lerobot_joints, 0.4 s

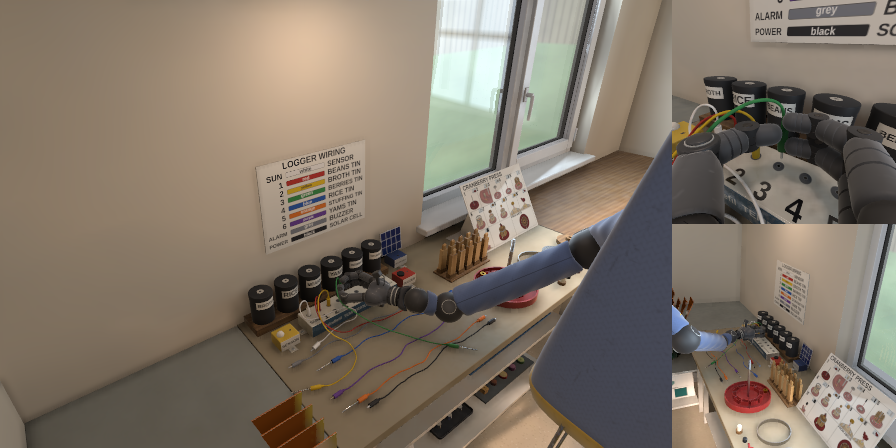R joints 40 28 -86 84 34 -13 140, 897 58 110, 85 51 -9, 51 -86 1, 1, tips 0 -14 159, 15 8 160, -15 12 160. Torso joints 908. Base. Camera -91 650 937, 76 -45 -46, -52 -85 -3
{"j1.pos": 40.2, "j2.pos": 28.0, "j3.pos": -86.4, "j4.pos": 83.7, "j5.pos": 34.3, "j6.pos": -12.6, "j7.pos": 139.8, "grip.pos": 1, "thumb_x.pos": 0.0, "thumb_y.pos": -13.9, "thumb_z.pos": 158.6, "index_x.pos": 15.2, "index_y.pos": 7.7, "index_z.pos": 160.1, "middle_x.pos": -15.2, "middle_y.pos": 11.9, "middle_z.pos": 160.3, "t1.pos": 907.6, "forward.pos": 0.0, "left.pos": 0.0, "turn_left.pos": 0.0}

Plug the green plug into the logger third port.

{"j1.pos": 39.9, "j2.pos": 27.5, "j3.pos": -86.2, "j4.pos": 83.0, "j5.pos": 34.6, "j6.pos": -12.3, "j7.pos": 139.8, "grip.pos": 0, "thumb_x.pos": 0.0, "thumb_y.pos": 2.9, "thumb_z.pos": 147.0, "index_x.pos": 15.2, "index_y.pos": -6.9, "index_z.pos": 151.2, "middle_x.pos": -15.2, "middle_y.pos": -2.7, "middle_z.pos": 152.0, "t1.pos": 907.6, "forward.pos": 0.0, "left.pos": 0.0, "turn_left.pos": 0.0}
